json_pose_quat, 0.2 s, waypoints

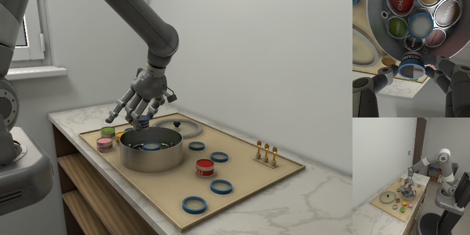R 520 145 996, -2 41 -91, -99 -14 -4, 55, tips 0 -40 176, 30 35 177, 0 39 178, -30 110 168. Base. Camera 25 -630 1300, 61 73 -32, 77 -64 1
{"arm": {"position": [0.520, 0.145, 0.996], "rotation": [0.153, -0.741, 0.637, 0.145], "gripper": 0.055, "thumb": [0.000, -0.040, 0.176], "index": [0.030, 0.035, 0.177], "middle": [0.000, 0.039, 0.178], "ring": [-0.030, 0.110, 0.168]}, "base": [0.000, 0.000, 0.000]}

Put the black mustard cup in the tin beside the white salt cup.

{"arm": {"position": [0.520, 0.145, 0.993], "gripper": 0.041, "thumb": [0.000, -0.037, 0.176], "middle": [0.000, 0.035, 0.178]}}
